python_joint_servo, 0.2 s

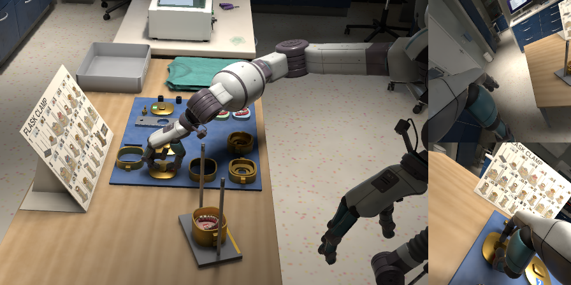R joints 99 38 -80 89 42 -66 60, 887 -141 25, 4 0 -100, 100 -4 4, 6, tips 24 38 133, 26 76 135, 8 54 88. L joints 83 111 -38 136 81 -73 58, 476 491 322, 1 0 -100, -92 -39 -1, 119, tips 22 14 152, 30 -130 154, 6 -130 154. Torso joints 434. Base. Camera 792 1243 1019, -4 -84 -54, -100 2 4
right.servo_j([1.726, 0.658, -1.393, 1.555, 0.739, -1.148, 1.052])
right.gripper.move(0.006)
right.move_thumb(0.024, 0.038, 0.133)
right.move_index(0.026, 0.076, 0.135)
right.move_middle(0.008, 0.054, 0.088)
left.servo_j([1.444, 1.934, -0.658, 2.370, 1.416, -1.273, 1.008])
left.gripper.move(0.119)
left.move_thumb(0.022, 0.014, 0.152)
left.move_index(0.030, -0.130, 0.154)
left.move_middle(0.006, -0.130, 0.154)
torso.move(0.434)
base.move(0.000, 0.000, 0.000)

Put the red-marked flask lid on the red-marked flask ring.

right.servo_j([1.728, 0.658, -1.391, 1.557, 0.741, -1.151, 1.051])
right.gripper.move(0.000)
right.move_thumb(0.026, 0.054, 0.126)
right.move_index(0.030, 0.060, 0.128)
right.move_middle(0.008, 0.054, 0.085)
